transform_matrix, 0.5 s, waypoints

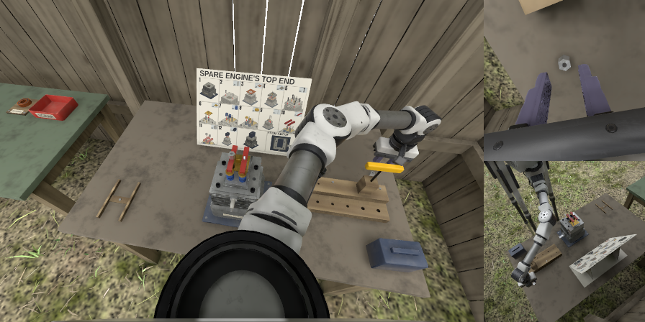R 677 -500 62, -1 0 -100, 26 97 0, 32. Base. Head 0 54. Camera 243 0 695, 59 0 -81, 0 -100 0
matrix: -0.965 0.260 -0.010 0.677 0.260 0.966 0.002 -0.500 0.010 0.000 -1.000 0.062; gripper: 0.032
base: 0.000 0.000 0.000
head: 0.000 0.944

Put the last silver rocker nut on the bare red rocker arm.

matrix: -0.962 0.274 -0.007 0.679 0.274 0.962 -0.001 -0.501 0.006 -0.003 -1.000 0.014
